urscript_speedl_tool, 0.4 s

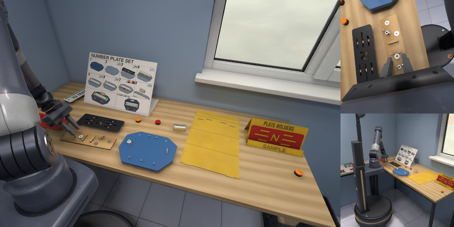R -405 564 595, 53 84 -8, -17 1 -99, 27. Base. Camera 1426, 3 60 80, 100 -5 0

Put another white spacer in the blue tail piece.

speedl(in_tool([0.013, -0.006, 0.003, -0.39, -0.60, 0.82]), a=5)
rq_move(192)
set_base([0.000, 0.000, 0.000])
